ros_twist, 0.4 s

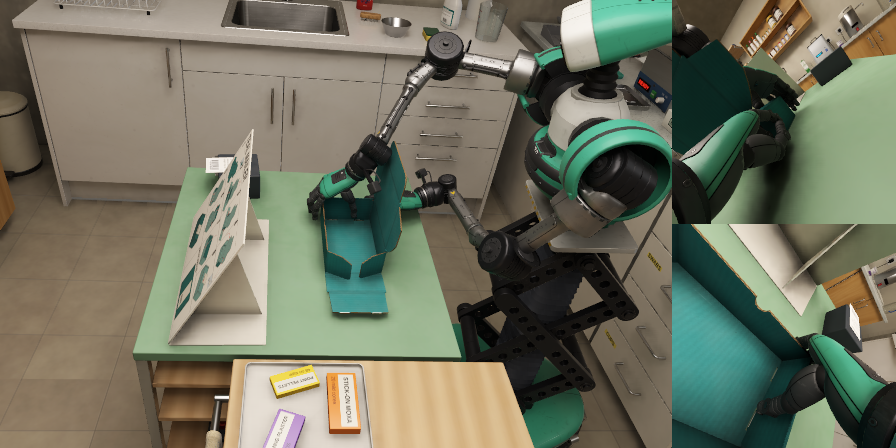R 565 -56 827, -8 -22 -97, 98 16 -12, 87, tips 25 -3 125, 21 99 125, 4 99 125, -13 99 122, -28 98 105. L 460 -88 795, 58 22 -78, -73 -28 -63, 0, tips 33 -78 94, 23 -111 121, 5 -41 65, -10 -37 59, -22 -37 54. Base. Camera 572 1133 1683, -1 -80 -60, -99 -5 9

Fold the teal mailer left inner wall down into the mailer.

right_twist: {linear: {x: 0.006, y: 0.032, z: 0.000}, angular: {x: 0.00, y: 0.00, z: 0.00}}
right_gripper: {position: 0.091}
right_thumb: {thumb_x: -0.018, thumb_y: -0.001, thumb_z: -0.002}
right_index: {index_x: 0.000, index_y: 0.000, index_z: 0.000}
right_middle: {middle_x: 0.000, middle_y: 0.000, middle_z: 0.000}
right_ring: {ring_x: 0.000, ring_y: 0.000, ring_z: 0.000}
right_little: {little_x: 0.000, little_y: 0.000, little_z: 0.000}
left_twist: {linear: {x: -0.004, y: -0.009, z: 0.000}, angular: {x: 0.00, y: 0.00, z: 0.00}}
left_gripper: {position: 0.000}
left_thumb: {thumb_x: 0.000, thumb_y: 0.000, thumb_z: 0.000}
left_index: {index_x: 0.006, index_y: 0.000, index_z: 0.001}
left_middle: {middle_x: 0.001, middle_y: 0.003, middle_z: -0.003}
left_ring: {ring_x: 0.000, ring_y: 0.000, ring_z: 0.000}
left_little: {little_x: 0.000, little_y: 0.000, little_z: 0.000}
cmd_vel: {linear: {x: 0.000, y: 0.000}, angular: {z: 0.000}}
